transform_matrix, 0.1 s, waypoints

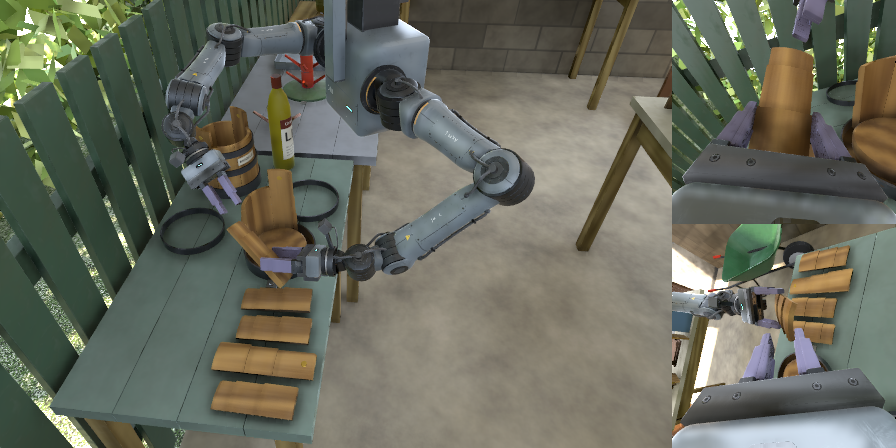R 492 264 288, -29 70 -65, 88 -8 -47, 30. L 434 381 195, 84 -54 -9, -51 -73 -45, 73. Base. Camera 596 1142 970, -30 -69 -66, -92 40 -1
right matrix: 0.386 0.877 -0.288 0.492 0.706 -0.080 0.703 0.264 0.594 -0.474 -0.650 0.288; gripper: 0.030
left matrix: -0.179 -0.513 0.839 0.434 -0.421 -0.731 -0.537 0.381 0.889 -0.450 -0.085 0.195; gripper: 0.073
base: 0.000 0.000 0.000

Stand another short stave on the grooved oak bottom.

right matrix: 0.487 0.822 -0.295 0.492 0.657 -0.122 0.744 0.276 0.576 -0.556 -0.600 0.282
left matrix: -0.245 -0.487 0.838 0.430 -0.419 -0.726 -0.544 0.378 0.874 -0.485 -0.026 0.193; gripper: 0.064
